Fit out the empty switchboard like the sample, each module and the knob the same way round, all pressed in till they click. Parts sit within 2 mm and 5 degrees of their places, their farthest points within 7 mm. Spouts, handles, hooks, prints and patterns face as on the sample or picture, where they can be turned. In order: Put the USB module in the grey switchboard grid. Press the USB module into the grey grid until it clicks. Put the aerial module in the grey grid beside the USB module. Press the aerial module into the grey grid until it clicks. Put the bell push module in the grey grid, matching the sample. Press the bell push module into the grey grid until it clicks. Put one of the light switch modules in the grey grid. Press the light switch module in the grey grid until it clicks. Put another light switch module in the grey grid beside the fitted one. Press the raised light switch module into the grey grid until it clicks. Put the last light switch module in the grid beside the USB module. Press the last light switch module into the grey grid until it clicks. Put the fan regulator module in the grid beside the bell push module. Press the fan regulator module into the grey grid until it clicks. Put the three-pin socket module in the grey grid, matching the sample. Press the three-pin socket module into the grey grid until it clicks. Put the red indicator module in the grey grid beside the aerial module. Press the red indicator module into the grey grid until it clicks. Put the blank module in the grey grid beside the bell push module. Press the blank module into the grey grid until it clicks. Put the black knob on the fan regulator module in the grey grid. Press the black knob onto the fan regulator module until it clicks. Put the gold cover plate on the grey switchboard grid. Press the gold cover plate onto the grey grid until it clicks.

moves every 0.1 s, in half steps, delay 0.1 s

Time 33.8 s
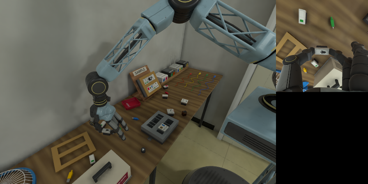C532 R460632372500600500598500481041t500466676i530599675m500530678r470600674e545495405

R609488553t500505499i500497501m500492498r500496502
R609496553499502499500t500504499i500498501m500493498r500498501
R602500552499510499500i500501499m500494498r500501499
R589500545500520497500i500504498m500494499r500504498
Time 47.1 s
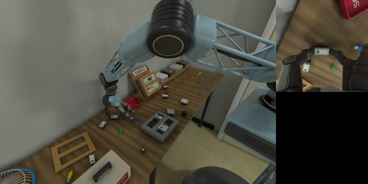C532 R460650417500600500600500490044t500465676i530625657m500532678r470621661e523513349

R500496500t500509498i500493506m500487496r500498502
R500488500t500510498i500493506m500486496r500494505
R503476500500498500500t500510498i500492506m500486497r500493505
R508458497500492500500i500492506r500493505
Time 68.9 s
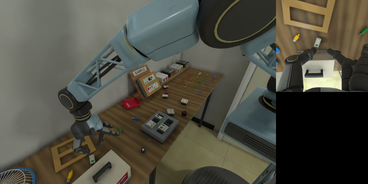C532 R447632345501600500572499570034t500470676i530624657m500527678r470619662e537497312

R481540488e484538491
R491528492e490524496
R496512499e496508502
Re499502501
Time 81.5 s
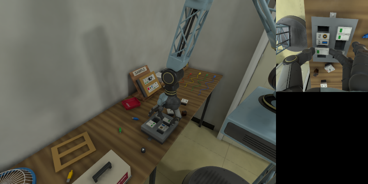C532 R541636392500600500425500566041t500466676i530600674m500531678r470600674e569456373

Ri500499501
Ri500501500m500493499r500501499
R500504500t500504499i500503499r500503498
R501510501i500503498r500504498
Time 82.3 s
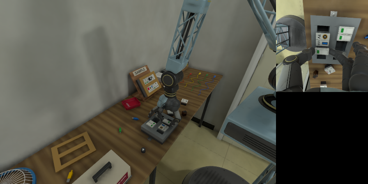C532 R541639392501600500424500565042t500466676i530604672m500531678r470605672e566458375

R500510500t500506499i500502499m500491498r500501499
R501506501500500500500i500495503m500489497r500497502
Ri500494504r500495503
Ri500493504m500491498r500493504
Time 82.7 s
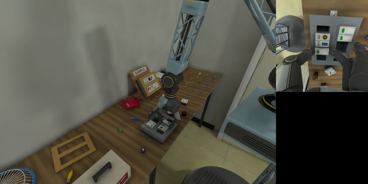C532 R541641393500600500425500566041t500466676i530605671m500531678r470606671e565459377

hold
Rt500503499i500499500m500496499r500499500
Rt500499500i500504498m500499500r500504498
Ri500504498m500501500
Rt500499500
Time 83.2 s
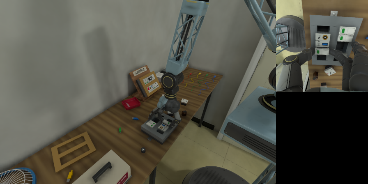C532 R541641392500600500425500566042t500466676i530601673m500532678r470602673e565459376

Rt500499500m500501500
R500500500t500498500m500501500
Rt500496500m500503500
Rt500497500m500503500
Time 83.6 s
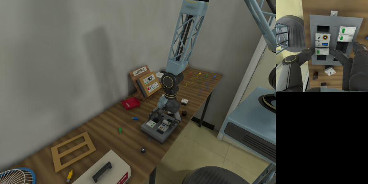C532 R541641392500600500425500566045t500465676i530604672m500533678r470605672e565459376

Rm500502500
Ri500510493r500509494
R500492500i500515490r500513491
R500480500i500515489r500513490
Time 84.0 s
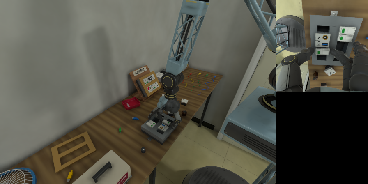C532 R541641392500600500425500566050t500462676i530606671m500536678r470607670e565459376

R500474500t500503500i500513490m500497500r500512490
R500476500t500505500m500495500
R500482500t500505500r500505496
R500486500t500505500m500495500
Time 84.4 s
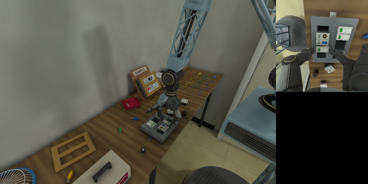C532 R541636392500600500425500566046t500464676i530624658m500533678r470622659e568456374

R500488500t500505500m500495500
R501490501t500505500m500495500
R499492501t500505500m500495500
R497494503t500505500m500495500
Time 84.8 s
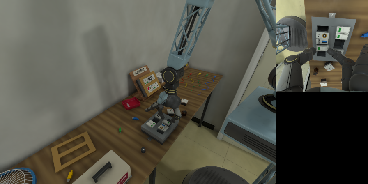C532 R541633393500600500425500566034t500470676i530625657m500527678r470625657e570454372

R497496503t500505500m500495500
R497498503t500505500m500495500
R497498503t500505500m500495500
R497500503t500505500m500495500
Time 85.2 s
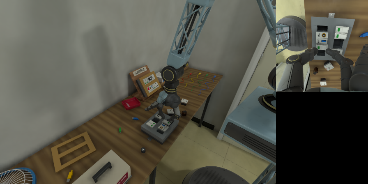C532 R540633393500600500425500566023t500475676i530625657m500521678r470625657e571454372

R497502503t500505500m500495500
R497506503t500505500m500495500
R497506500t500505500m500495500
R499508501t500505500m500495500
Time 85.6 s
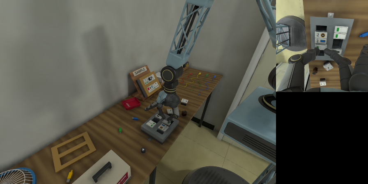C532 R540633394500600500425500566011t500481676i530625657m500516678r470625657e570454372

R499508501t500505500m500495500
R499510501t500505500m500495500
R499514501t500505500m500495500
R500520500t500502500m500499500
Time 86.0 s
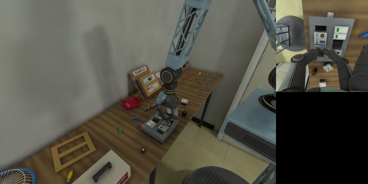C532 R539635394500600500425500566000t500487676i530625657m500510678r470625657e569455373

R500524500t500503499i500499501m500494498r500499501
R500526500t500507497i500496504m500489495r500494505
R500524500t500510496i500491507m500484493r500493506
R501528501i500491507r500492506
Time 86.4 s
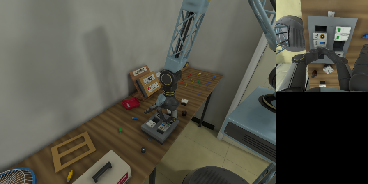C532 R539638394500600500425500566000t500489675i530624658m500508678r470623659e566458375

R501526501i500492506r500492506
R501528501i500492506r500492506
R500530503t500508497i500492505r500492505
Ri500492505r500492505
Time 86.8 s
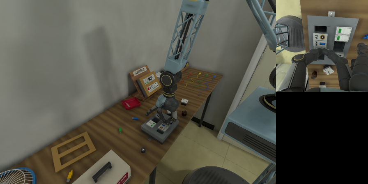C532 R539639394500600500425500566000t500490674i530613666m500507677r470613666e565459376

Ri500492505m500486494r500492505
Ri500492505r500492505
Ri500493504r500492504
R501524501t500507498i500498501m500488495r500497501
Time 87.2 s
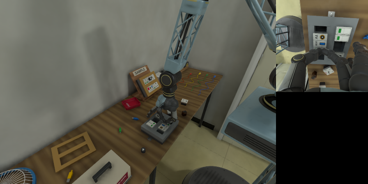C532 R539639394500600499425501566000t500489674i530603673m500507677r470603673e565459376

R501516501t500501500i500510494m500497498r500510494
R503498506500502503500t500493502i500516490m500507501r500523485
R506476511500506503500t500490502i500516489m500511501r500522485
R514456526497520506500t500495501i500514490m500506501r500515489
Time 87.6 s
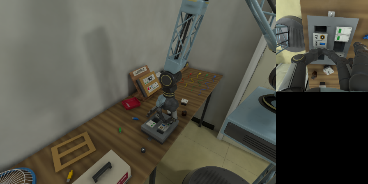C532 R539639394500600499425500566000t500488674i530609669m500509677r470610668e566459377

R523450543496540507500t500495501i500511491m500506501e556464519
R532464565493558507500t500493500m500506500e552472532
R541480582493568507500t500490500m500509500e542484542
R544490588495570509500t500489500m500511500r500502498e537494551
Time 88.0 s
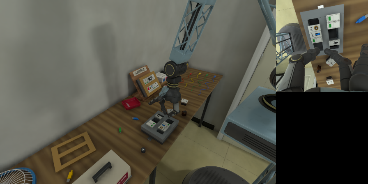C532 R543631403495600497445499583015t500480676i530623658m500518678r470623658e577452380

R543496583496568510500t500488500m500512500e537496557
R534506570500558508500t500488500m500512500
R527518556500544506500t500489500m500511500
R521530542500528503500t500492500m500507500
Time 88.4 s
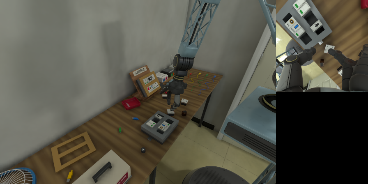C532 R552630420487599499490500600042t500467676i530624657m500532678r470623659e584451392

R515544533
R511544524
R506534514
R503518506
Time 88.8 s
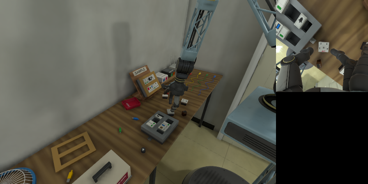C532 R555638428486599500503500600056t500460676i530624657m500539678r470623659e587457406

hold
hold
hold
R500510500
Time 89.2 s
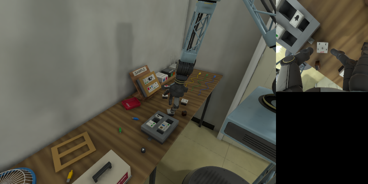C532 R556640428486599500503500600056t500459676i530624657m500539678r470623659e587459410

R499522501t500502500m500498500r500502498
R500534503m500497500
R500538503t500505499i500495504m500492499r500499500
R500536500t500503500i500500499m500498500r500503498
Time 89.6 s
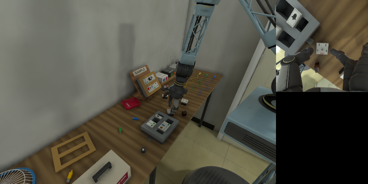C532 R556644429486599500503500600054t500460676i530624657m500537678r470622659e588462416

R499526501t500505500i500501499m500496500
R499514499t500504500m500497500
Rt500501500m500498500
Rt500505499i500497503m500492498r500499500
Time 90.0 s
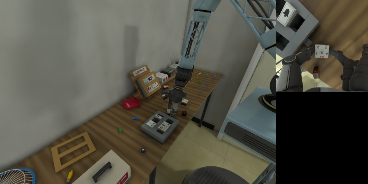C532 R556650429486599500503500600044t500465676i530624657m500532678r470623659e589468424

Rt500508498i500493506m500487497r500495504
Rt500509498i500493506m500486497r500492507
Rt500510498i500492506m500486497r500493505
R501498501i500492506r500495504
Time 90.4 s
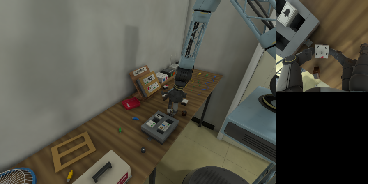C532 R556650428486599500503500600040t500466675i530619662m500530677r470616665e590468425

R501490501i500492506r500495503
R501478501i500492505r500494504
R506460508500496500500t500508498i500492505m500488497r500495503
R515448519500488500500t500507498i500492505m500489497r500494503
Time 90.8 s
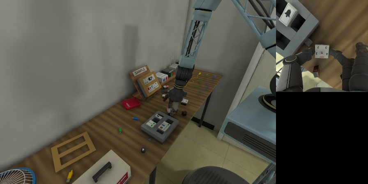C532 R556648429486599500503500600040t500467676i530610669m500530678r470608670e590466422

R531450543500472500500i500492505m500490497
R549462565500456500500t500506499r500495502
R561478584500442500500r500494503
R568490591500434500500r500494503
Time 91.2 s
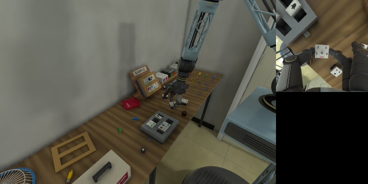C532 R562638437486599498483500599040t500467676i530600674m500530678r470602673e593458414

R570498595500436500500
R571500597501438499500e538518547
R571500597501438499500e534522546
R567500593500436500500e537522545
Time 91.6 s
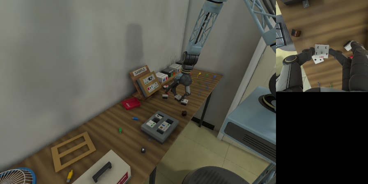C532 R576637457488599492440500580040t500466676i530599675m500530678r470596676e602461423

R562502583500438500500
R555504573501444499500
R543512559501458499500
R534524548501474499500
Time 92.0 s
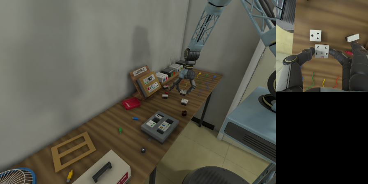C532 R590637474493599487411500546040t500466676i530599675m500530678r470596676e610465433

R525540537
R519548526500498500500
R512542517
R506528511
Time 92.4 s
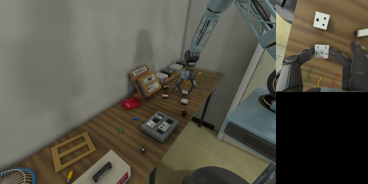C532 R596645483495599486406500535040t500466676i530599675m500530678r470596676e613473441

R503514503503500500500
hold
hold
hold
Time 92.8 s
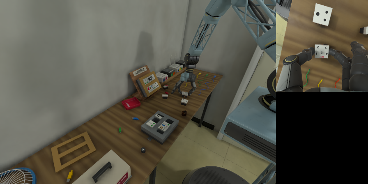C532 R597649484495599487406500535040t500466676i530599675m500530678r470596676e613476444

R500502500
R500506500
R500508500
R500508500
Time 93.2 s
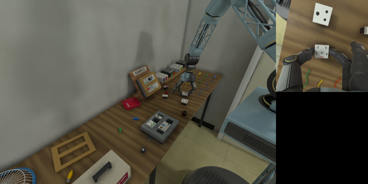C532 R597649484495599487406500535040t500466676i530599675m500530678r470596676e613476444

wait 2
Rt500506499m500493499r500499500
Rt500502500m500497500
Rt500499500m500501500r500501500
Rr500501500
Rt500499500
Rt500499500m500501500
Rt500497500m500503500
Rt500494500i500508495m500506500r500509495
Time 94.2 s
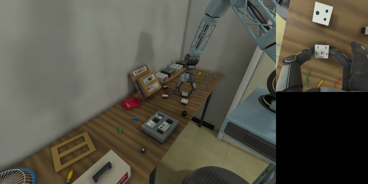C532 R597650484495599487406500535044t500464676i530599675m500532678r470596676e613477445

Rt500495500i500515491r500517490
Rt500497500i500519487r500516490
Rr500516489
R500490500t500499500i500510492m500502500r500513490
